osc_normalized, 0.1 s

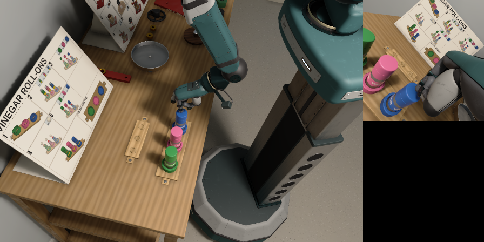R 380 -58 132, 12 -3 -99, 97 -22 12, 0, tips 22 44 80, 17 47 124, 7 44 75. Base. Camera 577 514 987, -18 -52 -84, -97 22 8

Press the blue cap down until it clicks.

[-0.011, -0.058, 0.094, 0.001, 0.000, -0.049, 1.00, 0.000, 0.000, 0.000, 0.000, 0.000, 0.000, 0.000, 0.000, 0.000, 0.000, 0.000, 0.000]
